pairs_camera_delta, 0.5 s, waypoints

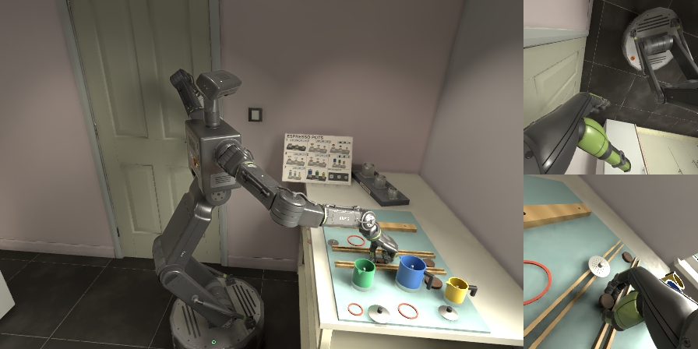R 440 316 1132, -2 90 43, 100 -2 9, 24, tips 15 27 124, 24 67 125, 6 65 125, -10 40 62, -21 39 56. L -362 -106 1691, -66 55 -51, -7 -72 -69, 96, tips 15 12 123, 21 -106 124, 4 -106 125, -13 -107 122, -28 -104 102. Base. Camera 785, 2 -91 -42

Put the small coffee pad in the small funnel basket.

R: position x=+22 y=-65 z=+14 rotation rx=+0.0 ry=+5.2 rz=+2.3 grip=-15 thumb thumb_x=+0 thumb_y=+6 thumb_z=-1 index index_x=-1 index_y=-5 index_z=-1 middle middle_x=+0 middle_y=-3 middle_z=-1 ring ring_x=+0 ring_y=+0 ring_z=-4 little little_x=+0 little_y=+1 little_z=-3 | L: position x=-1 y=+0 z=+0 rotation rx=+0.3 ry=+0.5 rz=+0.0 | base forward=+0 left=+0 turn_left=+0.0
